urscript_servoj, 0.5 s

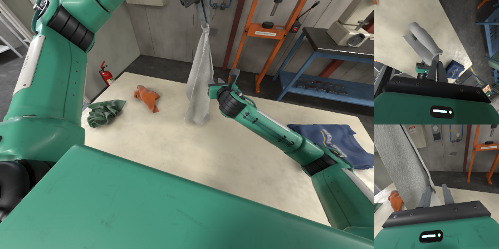R joints 56 22 -67 113 -2 -64 61, 653 45 1124, 89 40 -22, 41 -91 0, 30. L joints 105 32 -72 84 99 -94 93, 661 122 1342, 24 -31 -92, 56 -73 39, 4. Torso joints 710. Base. Head 17 54. Camera 126 22 1490, 55 17 -82, 30 -95 0
servoj([0.9687, 0.3849, -1.1726, 1.9793, -0.0375, -1.1113, 1.0700]) # right
rq_move(186) # right
servoj([1.8299, 0.5614, -1.2521, 1.4591, 1.7306, -1.6388, 1.6270]) # left
rq_move(245) # left
set_torso([0.710])
set_base([0.000, 0.000, 0.0000])
set_head([0.3018, 0.9510])

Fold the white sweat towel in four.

servoj([0.9770, 0.3645, -1.1646, 1.9022, -0.0295, -1.0548, 1.0597]) # right
servoj([1.8301, 0.5616, -1.2520, 1.4596, 1.7306, -1.6388, 1.6292]) # left
rq_move(244) # left
set_base([0.000, 0.000, -0.0001])
